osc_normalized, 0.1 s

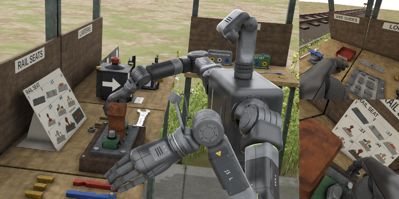R 399 -461 134, 0 0 -100, 96 -26 0, 41, tips 12 21 124, 23 77 126, 6 77 125, -10 40 66, -21 40 59. L 418 401 321, 32 -55 -77, -87 -50 0, 96, tips 15 12 123, 21 -106 124, 4 -106 125, -13 -107 122, -28 -104 102. Base. Camera 521 1282 794, -15 -94 -31, -99 13 6

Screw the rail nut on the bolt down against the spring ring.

[-0.036, -0.017, 0.003, 0.000, 0.000, 0.000, -0.06, 0.005, -0.011, 0.002, 0.000, 0.000, 0.000, 0.000, 0.000, 0.000, 0.000, 0.000, 0.000, 0.000, 0.000, 0.000, -0.003, 0.000, 0.001, 0.000, 0.000, 0.000, -1.00, 0.000, 0.000, 0.000, 0.000, 0.000, 0.000, 0.000, 0.000, 0.000, 0.000, 0.000, 0.000, 0.000, 0.000, 0.000, 0.000, 0.000, 0.000]
